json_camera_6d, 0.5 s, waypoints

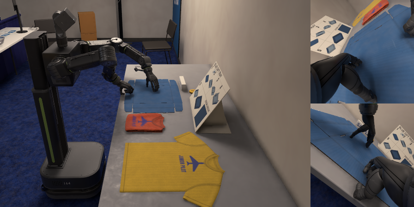R -193 -62 1864, 11 88 46, 99 -11 -3, 19, tips 14 17 91, 14 62 91, 5 37 62, -8 34 56, -18 33 50. L -32 -109 1929, 2 90 44, -53 -36 77, 81, tips 13 11 103, 18 -89 104, 3 -90 105, -11 -90 102, -24 -88 86. Base. Camera 808, 1 -89 -46
{"right": {"position": [-0.193, -0.062, 1.864], "rotation": [-0.031, -0.464, 0.885, 0.993, -0.115, -0.025], "gripper": 0.019, "thumb": [0.014, 0.017, 0.091], "index": [0.014, 0.062, 0.091], "middle": [0.005, 0.037, 0.062], "ring": [-0.008, 0.034, 0.056], "little": [-0.018, 0.033, 0.050]}, "left": {"position": [-0.032, -0.109, 1.929], "rotation": [-0.848, 0.252, -0.467, -0.530, -0.365, 0.765], "gripper": 0.081, "thumb": [0.013, 0.011, 0.103], "index": [0.018, -0.089, 0.104], "middle": [0.003, -0.090, 0.105], "ring": [-0.011, -0.090, 0.102], "little": [-0.024, -0.088, 0.086]}, "base": [0.000, 0.000, 0.000]}

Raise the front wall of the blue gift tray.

{"right": {"position": [-0.189, -0.061, 1.865], "rotation": [-0.031, -0.464, 0.885, 0.993, -0.114, -0.026], "gripper": 0.020, "thumb": [0.014, 0.015, 0.091], "index": [0.014, 0.062, 0.091], "middle": [0.005, 0.037, 0.063], "ring": [-0.008, 0.034, 0.056], "little": [-0.018, 0.033, 0.049]}, "left": {"position": [-0.034, -0.098, 1.937], "rotation": [-0.851, 0.237, -0.469, -0.526, -0.392, 0.755], "gripper": 0.073, "thumb": [0.013, 0.007, 0.103], "index": [0.018, -0.089, 0.104], "middle": [0.005, -0.071, 0.106], "ring": [-0.011, -0.090, 0.102], "little": [-0.024, -0.088, 0.086]}, "base": [0.000, 0.000, 0.000]}
